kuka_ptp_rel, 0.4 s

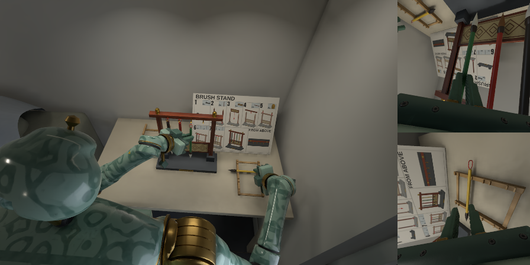R joints 1 35 34 108 85 -89 -97, 468 -495 96, 68 15 -71, -67 -25 -70, 20. L joints 56 -12 -56 99 33 -91 -123, 523 -193 251, 67 -56 -49, 64 77 -1, 8. Torso joints 255. Base. Camera -23 -257 893, 67 3 -74, 6 -100 2

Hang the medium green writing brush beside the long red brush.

R: PTP_REL {A1 3.83, A2 -5.53, A3 -2.10, A4 -5.07, A5 -13.12, A6 6.47, A7 4.83}
L: PTP_REL {A1 -0.03, A2 0.03, A3 -0.03, A4 -0.04, A5 -0.04, A6 0.08, A7 -0.01}
L: GRIP(0.0)
